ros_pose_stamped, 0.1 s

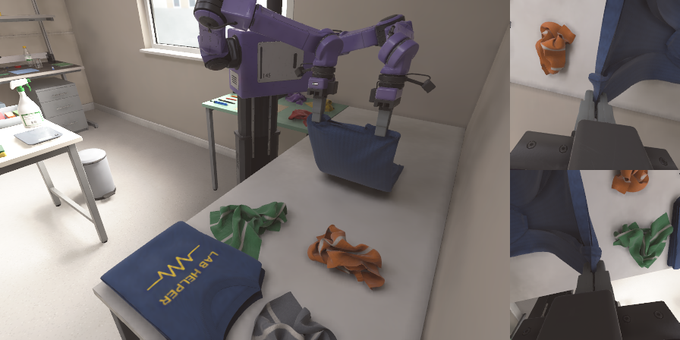R 455 -23 1104, 9 -7 -99, 54 -83 10, 7. L 617 87 1104, 10 -6 -99, -54 83 -11, 8. Base. Camera 1189 -527 1416, -80 32 -50, 37 93 0
right_pose: {position: {x: 0.4553, y: -0.0228, z: 1.1042}, orientation: {x: 0.957, y: 0.285, z: 0.033, w: 0.045}}
right_gripper: {position: 0.0068}
left_pose: {position: {x: 0.6174, y: 0.0866, z: 1.1040}, orientation: {x: -0.285, y: 0.957, z: -0.045, w: 0.039}}
left_gripper: {position: 0.0078}
base: {forward: 0.0000, left: 0.0000, turn_left: 0.000}

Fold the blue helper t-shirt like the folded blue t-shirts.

right_pose: {position: {x: 0.4695, y: -0.0445, z: 1.1139}, orientation: {x: 0.954, y: 0.285, z: 0.044, w: 0.079}}
right_gripper: {position: 0.0077}
left_pose: {position: {x: 0.6317, y: 0.0649, z: 1.1137}, orientation: {x: -0.285, y: 0.954, z: -0.079, w: 0.050}}
left_gripper: {position: 0.0069}
